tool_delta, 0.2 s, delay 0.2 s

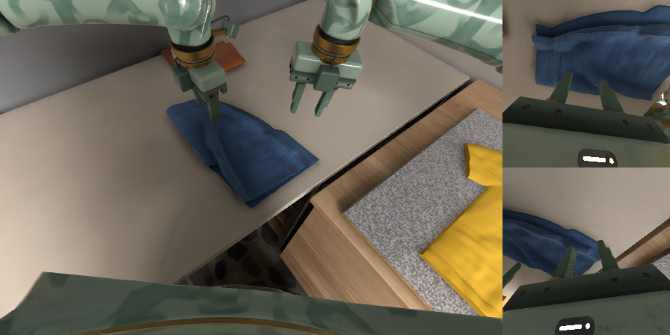R 116 342 340, -11 99 -3, 99 10 -9, 42. L -93 355 351, 0 100 1, 58 1 -81, 50. Base. Head 5 60. Camera 559, 0 87 50, 100 0 0

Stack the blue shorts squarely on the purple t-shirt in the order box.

R504478503490507527506 L484519502499499499503 B500500500 E501500
